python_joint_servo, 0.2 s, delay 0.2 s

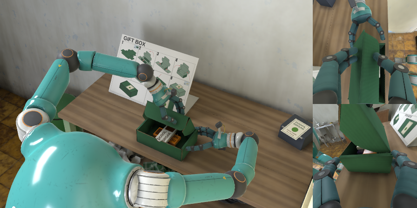R joints 72 50 -44 53 142 -88 0, 556 -149 831, -23 94 -26, 97 19 -18, 123, tips 0 -70 145, 12 69 146, -12 70 146. L joints 120 50 -86 94 107 -46 64, 546 -70 934, 13 -58 -81, -99 -1 -15, 35, tips 0 28 145, 12 -25 146, -12 -25 146. Torso joints 396. Base. Camera -531 -625 2032, 65 39 -65, 52 -86 0
right.servo_j([1.264, 0.874, -0.776, 0.926, 2.482, -1.535, 0.006])
right.gripper.move(0.123)
right.move_thumb(0.000, -0.070, 0.145)
right.move_index(0.012, 0.069, 0.146)
right.move_middle(-0.012, 0.070, 0.146)
left.servo_j([2.091, 0.864, -1.509, 1.648, 1.873, -0.797, 1.122])
left.gripper.move(0.035)
left.move_thumb(0.000, 0.028, 0.145)
left.move_index(0.012, -0.025, 0.146)
left.move_middle(-0.012, -0.025, 0.146)
torso.move(0.396)
base.move(0.000, 0.000, 0.000)

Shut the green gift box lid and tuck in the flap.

right.servo_j([1.265, 0.870, -0.779, 0.920, 2.481, -1.540, 0.007])
right.gripper.move(0.108)
right.move_thumb(0.000, -0.071, 0.145)
right.move_index(0.012, 0.069, 0.147)
right.move_middle(-0.012, 0.061, 0.149)
left.servo_j([2.146, 0.905, -1.681, 1.948, 1.209, -0.610, 1.643])
left.gripper.move(0.032)
left.move_thumb(0.000, 0.026, 0.145)
left.move_index(0.012, -0.024, 0.146)
left.move_middle(-0.012, -0.024, 0.146)
